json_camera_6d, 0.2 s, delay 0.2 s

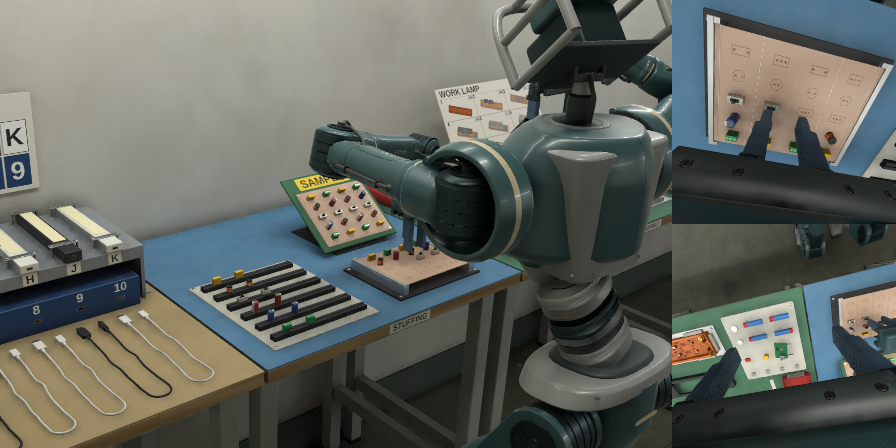R 453 -209 1726, -3 93 37, -77 21 -60, 110. L 168 42 1743, -3 93 36, -77 21 -61, 29. Base. Camera 732, 3 -93 -37
{"right": {"position": [0.453, -0.209, 1.726], "rotation": [0.636, 0.303, -0.710, -0.771, 0.208, -0.602], "gripper": 0.110}, "left": {"position": [0.168, 0.042, 1.743], "rotation": [0.641, 0.300, -0.707, -0.767, 0.209, -0.607], "gripper": 0.029}, "base": [0.000, 0.000, 0.000]}

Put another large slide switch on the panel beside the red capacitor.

{"right": {"position": [0.453, -0.209, 1.726], "rotation": [0.636, 0.303, -0.710, -0.771, 0.209, -0.602], "gripper": 0.110}, "left": {"position": [0.096, 0.051, 1.705], "rotation": [0.640, 0.299, -0.708, -0.767, 0.209, -0.606], "gripper": 0.029}, "base": [0.000, 0.000, 0.000]}
